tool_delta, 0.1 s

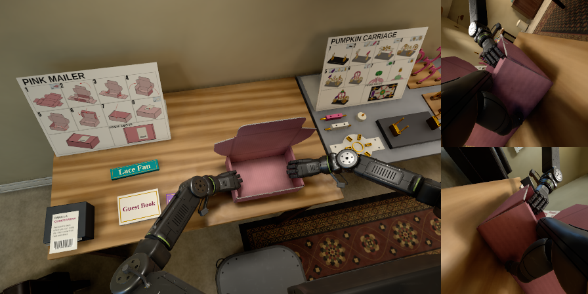R 327 908 329, -31 92 23, -93 -25 -26, 5, tips 10 30 103, 18 47 103, 4 47 104, -11 47 102, -24 50 92. L 96 905 281, 20 92 34, -96 25 -13, 6, tips 11 -32 102, 17 -50 103, 4 -51 103, -10 -52 101, -23 -55 92. Base. Camera 925, 6 90 43, 100 -6 0

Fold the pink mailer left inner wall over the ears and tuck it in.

R503498510499499500495t505521491i499494497m501496498r500497499l501498499 L504502516501500501494t503487496i500502499m500501499l500501501 B500500500
